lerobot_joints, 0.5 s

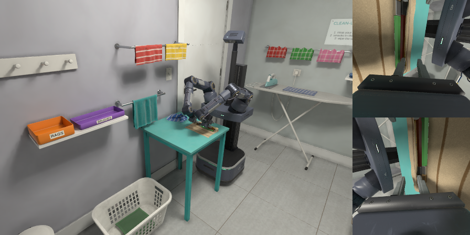R joints -9 73 9 62 -8 99 -60, 422 -37 55, -77 2 -64, 64 -2 -77, 32. L joints -2 70 11 65 -15 100 -65, 424 98 55, -77 1 -64, -64 2 77, 32. Torso joints 443. Base. Camera 1764 925 796, -67 -62 -40, -68 73 1
{"right_j1.pos": -9.2, "right_j2.pos": 72.7, "right_j3.pos": 9.0, "right_j4.pos": 61.7, "right_j5.pos": -7.7, "right_j6.pos": 98.6, "right_j7.pos": -60.5, "right_grip.pos": 29, "left_j1.pos": -2.4, "left_j2.pos": 69.5, "left_j3.pos": 11.3, "left_j4.pos": 65.4, "left_j5.pos": -14.9, "left_j6.pos": 99.6, "left_j7.pos": -65.2, "left_grip.pos": 29, "t1.pos": 442.6, "forward.pos": 0.0, "left.pos": 0.0, "turn_left.pos": 0.0}

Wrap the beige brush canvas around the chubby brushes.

{"right_j1.pos": -11.6, "right_j2.pos": 61.3, "right_j3.pos": 8.6, "right_j4.pos": 77.3, "right_j5.pos": -11.2, "right_j6.pos": 82.3, "right_j7.pos": -58.0, "right_grip.pos": 41, "left_j1.pos": -3.8, "left_j2.pos": 57.8, "left_j3.pos": 11.8, "left_j4.pos": 81.1, "left_j5.pos": -18.1, "left_j6.pos": 83.3, "left_j7.pos": -61.9, "left_grip.pos": 42, "t1.pos": 442.6, "forward.pos": 0.2, "left.pos": -0.3, "turn_left.pos": 0.0}
